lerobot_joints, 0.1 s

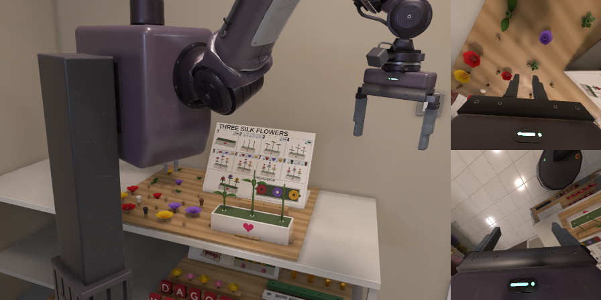R joints 27 138 -18 124 -77 43 110, 290 -438 458, 0 0 -100, 0 100 0, 110. L joints 93 71 -123 92 -60 0 -7, 422 433 118, 0 0 -100, 88 -47 0, 27. Torso joints 832. Base. Camera -395 -692 622, 68 68 -29, 71 -70 3
{"right_j1.pos": 27.0, "right_j2.pos": 137.7, "right_j3.pos": -17.9, "right_j4.pos": 124.3, "right_j5.pos": -76.7, "right_j6.pos": 43.3, "right_j7.pos": 110.4, "right_grip.pos": 100, "left_j1.pos": 92.9, "left_j2.pos": 71.1, "left_j3.pos": -123.2, "left_j4.pos": 92.2, "left_j5.pos": -59.5, "left_j6.pos": 0.1, "left_j7.pos": -7.4, "left_grip.pos": 25, "t1.pos": 832.3, "forward.pos": 0.0, "left.pos": 0.0, "turn_left.pos": 0.0}

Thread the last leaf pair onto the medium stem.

{"right_j1.pos": 26.9, "right_j2.pos": 137.7, "right_j3.pos": -17.8, "right_j4.pos": 124.3, "right_j5.pos": -76.7, "right_j6.pos": 43.3, "right_j7.pos": 110.3, "right_grip.pos": 100, "left_j1.pos": 90.2, "left_j2.pos": 70.3, "left_j3.pos": -124.6, "left_j4.pos": 82.7, "left_j5.pos": -55.7, "left_j6.pos": 4.4, "left_j7.pos": -22.9, "left_grip.pos": 25, "t1.pos": 832.3, "forward.pos": 0.0, "left.pos": 0.1, "turn_left.pos": 0.0}
